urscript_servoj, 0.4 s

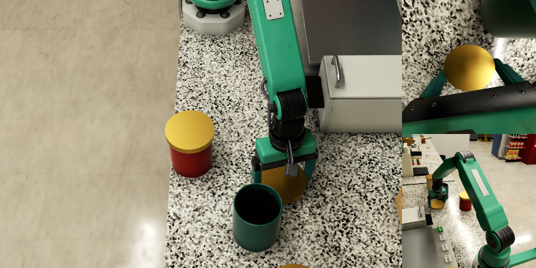R joints -15 46 83 45 0, 551 151 24, 10 3 -99, 26 -96 0, 101. Camera 1159 23 989, -60 -4 -80, -2 100 -3
servoj([-0.2675, 0.8085, 1.4417, 0.7873, 0.0007])
rq_move(21)

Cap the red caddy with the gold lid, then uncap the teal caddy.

servoj([-0.2675, 0.8257, 1.4437, 0.7677, 0.0011])
rq_move(0)
